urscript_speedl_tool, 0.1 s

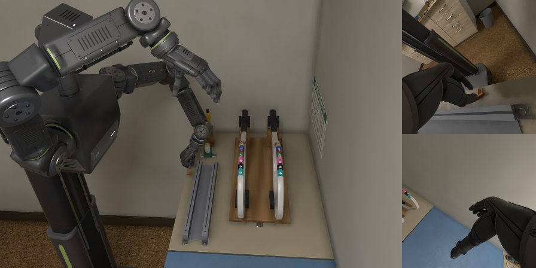R -41 375 721, 0 100 0, 98 0 -22, 81, tips 13 -10 103, 18 89 104, 3 90 105, -11 90 102, -24 88 86. L -136 1046 1298, 10 99 3, 95 -10 30, 3, tips 13 -28 105, 13 -51 105, 6 -37 62, -8 -33 56, -17 -33 50. Base. Camera 1097, -4 56 83, 100 8 0

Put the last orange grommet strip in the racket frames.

speedl(in_tool([0.000, 0.000, 0.000, 0.00, 0.00, 0.00]), a=5) # right
rq_move(0) # right
set_thumb([0.000, 0.000, 0.000]) # right
set_index([0.000, 0.000, 0.000]) # right
set_middle([0.000, 0.000, 0.000]) # right
set_ring([0.000, 0.000, 0.000]) # right
set_little([0.000, 0.000, 0.000]) # right
speedl(in_tool([0.000, -0.002, 0.025, 0.00, 0.00, 0.00]), a=5) # left
rq_move(244) # left
set_thumb([0.000, 0.000, 0.000]) # left
set_index([0.000, 0.000, 0.000]) # left
set_middle([0.000, 0.000, 0.000]) # left
set_ring([0.000, 0.000, 0.000]) # left
set_little([0.000, 0.000, 0.000]) # left
set_base([0.000, 0.000, 0.00])
